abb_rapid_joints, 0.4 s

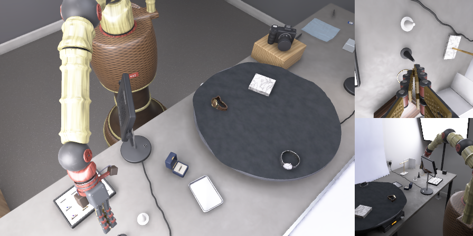R joints 20 64 3 55 17 35 29, 907 -268 146, 43 2 -90, 78 49 38, 2. Torso joints 284. Camera 1194 -142 1012, -55 21 -81, 37 93 0
MoveAbsJ [19.9,64.2,2.7,54.6,16.7,35.5,28.7], vmax, fine, tool0;
g_MoveTo 1.9;
Set_torso [284.3];

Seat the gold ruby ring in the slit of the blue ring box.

MoveAbsJ [14.9,68.4,0.3,47.2,21.2,43.4,28.8], vmax, fine, tool0;
g_MoveTo 0.0;
